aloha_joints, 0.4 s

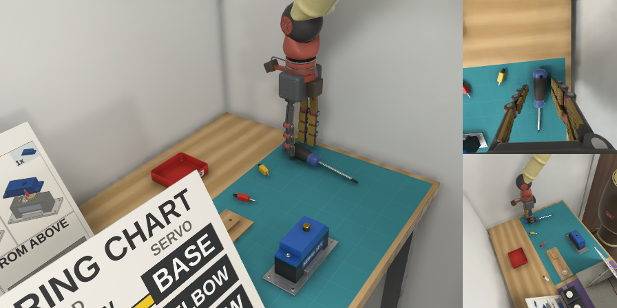R joints 23 43 26 74 0 38 164, 641 -258 42, -1 1 -100, -14 -99 -1, 54. Torso joints 266. Camera 238 565 613, 49 -68 -55, -83 -56 -5
[0.403, 0.746, 0.447, 1.293, 0.009, 0.660, 2.871, 0.41, 0.266]

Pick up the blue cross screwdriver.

[0.403, 0.772, 0.457, 1.282, 0.010, 0.630, 2.869, 0.41, 0.266]
